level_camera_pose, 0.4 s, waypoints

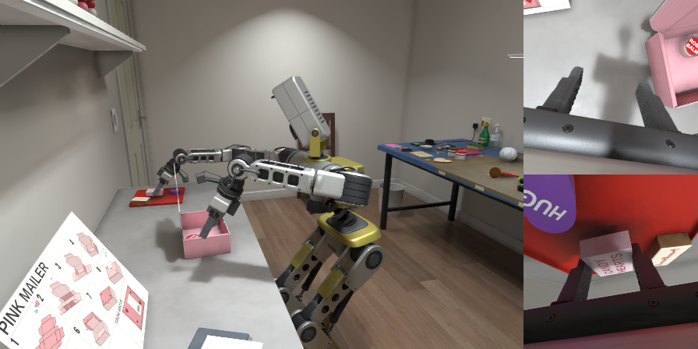R -520 556 1583, -61 79 -5, 9 0 -100, 47. L -161 430 900, -49 87 8, 17 0 99, 66. Base. Camera 1390, -1 29 96, 100 2 0
R370639646439579495509500400047 L460607475451587508517500599066 B500500500

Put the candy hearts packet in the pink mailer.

R370633646439579494509500400045
